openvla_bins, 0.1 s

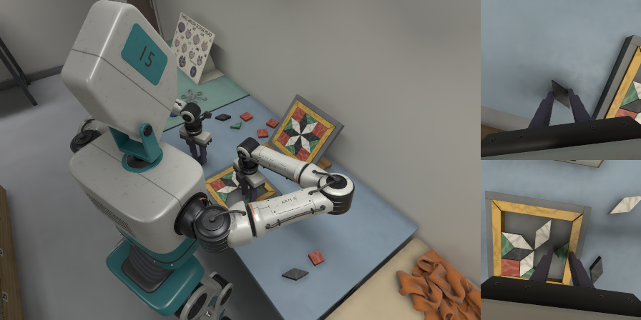R 32 140 1068, 2 67 74, 57 60 -56, 40. L -181 -5 1233, 2 67 74, 87 36 -34, 38. Camera 927, -2 -67 -74

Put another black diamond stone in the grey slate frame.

128 124 124 128 128 128 79 128 128 128 128 128 128 59
